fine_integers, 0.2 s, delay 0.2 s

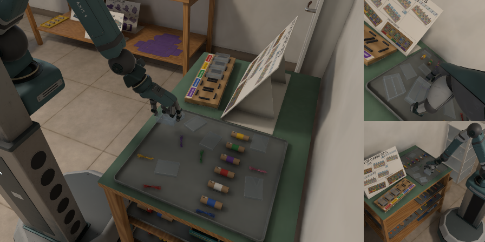R 171 -465 80, 12 0 -99, 3 -100 0, 42, tips 15 7 124, 15 86 125, 6 43 68. Base. Camera -452 -772 694, 68 28 -68, 38 -93 0
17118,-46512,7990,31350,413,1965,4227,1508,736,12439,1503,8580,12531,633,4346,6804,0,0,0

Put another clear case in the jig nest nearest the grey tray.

27566,-49771,10161,31162,888,3853,2774,1511,1181,12443,1530,8152,12540,631,4347,6826,-1,-1,1
